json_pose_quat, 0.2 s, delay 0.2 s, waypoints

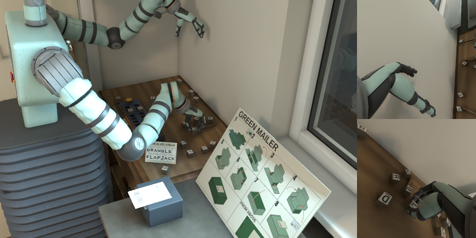R 522 -147 41, -1 0 -100, 98 -21 -1, 14, tips 13 25 104, 20 52 105, 5 52 105. L 597 76 335, 18 13 -98, -81 58 -7, 81, tips 12 10 103, 20 -89 104, 5 -89 105. Base. Camera -42 -1314 933, 33 77 -55, 92 -39 0
{"right": {"position": [0.522, -0.147, 0.041], "rotation": [0.002, -0.779, -0.627, 0.002], "gripper": 0.014, "thumb": [0.013, 0.025, 0.104], "index": [0.020, 0.052, 0.105], "middle": [0.005, 0.052, 0.105]}, "left": {"position": [0.597, 0.076, 0.335], "rotation": [0.108, -0.460, 0.881, 0.015], "gripper": 0.081, "thumb": [0.012, 0.010, 0.103], "index": [0.020, -0.089, 0.104], "middle": [0.005, -0.089, 0.105]}, "base": [0.000, 0.000, 0.000]}

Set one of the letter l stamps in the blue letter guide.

{"right": {"position": [0.496, -0.128, 0.065], "rotation": [0.001, -0.681, -0.732, 0.002], "gripper": 0.000, "thumb": [0.015, 0.041, 0.099], "index": [0.019, 0.046, 0.102], "middle": [0.005, 0.044, 0.101]}, "left": {"rotation": [0.108, -0.465, 0.879, 0.016], "thumb": [0.012, 0.010, 0.104], "middle": [0.005, -0.090, 0.105]}, "base": [0.000, 0.001, 0.001]}
